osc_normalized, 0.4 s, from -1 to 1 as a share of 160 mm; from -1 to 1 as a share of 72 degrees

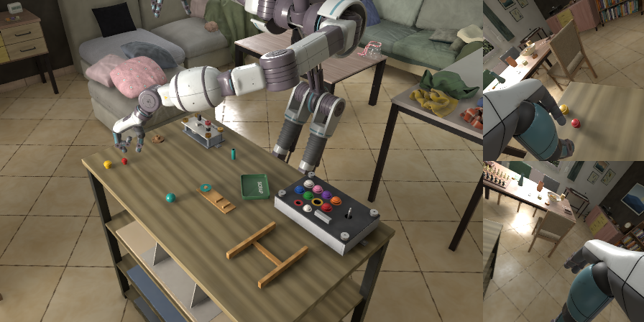R 419 -459 1312, -1 0 -100, 90 -44 -1, 119, tips 21 -14 152, 30 130 154, 6 130 155. L 891 -68 983, 0 0 -100, -80 60 0, 16, tips 21 -32 153, 23 -84 155, 8 -54 93. Base. Camera 1390 1165 1862, -52 -61 -60, -76 65 0

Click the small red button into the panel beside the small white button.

[0.000, 0.000, 0.000, 0.000, 0.000, 0.000, -1.00, 0.000, 0.000, 0.000, 0.000, 0.000, 0.000, 0.000, 0.000, 0.000, 0.096, -0.211, -0.167, 0.001, -0.002, -0.008, 0.73, 0.000, 0.000, 0.000, 0.000, 0.000, 0.000, 0.000, 0.000, 0.000, 0.000, 0.000, 0.000]
